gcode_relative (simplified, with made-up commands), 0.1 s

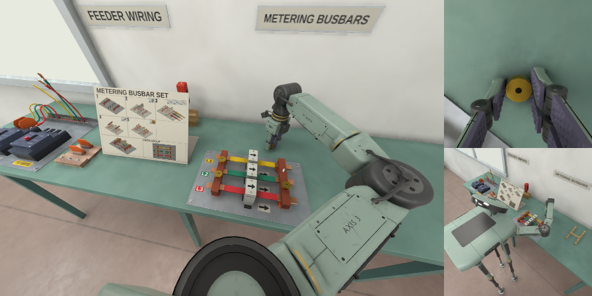R 775 -102 23, 0 0 -100, 74 -67 0, 28. Base. Head 12 45. Camera 236 17 502, 69 15 -71, 21 -98 0

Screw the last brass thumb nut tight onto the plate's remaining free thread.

G91 G1 X0.0 Y0.0 Z0.0 A0.0 B0.0 C0.0 S19.4
